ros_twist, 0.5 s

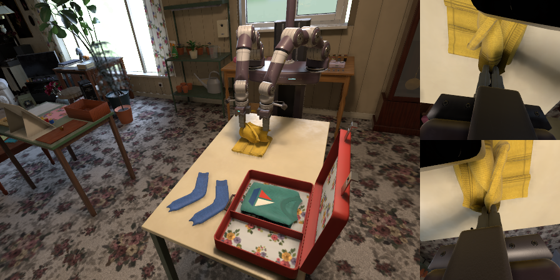R 504 -125 114, 0 -1 -100, 100 0 0, 5. L 502 8 111, 0 0 -100, -100 1 0, 7. Base. Camera 1585 287 770, -73 -43 -54, -44 89 -11

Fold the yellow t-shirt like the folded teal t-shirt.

right_twist: {linear: {x: -0.083, y: 0.001, z: 0.090}, angular: {x: 0.00, y: 0.00, z: 0.00}}
right_gripper: {position: 0.003}
left_twist: {linear: {x: -0.083, y: 0.001, z: 0.090}, angular: {x: 0.00, y: 0.00, z: 0.00}}
left_gripper: {position: 0.004}
cmd_vel: {linear: {x: 0.000, y: 0.000}, angular: {z: 0.000}}
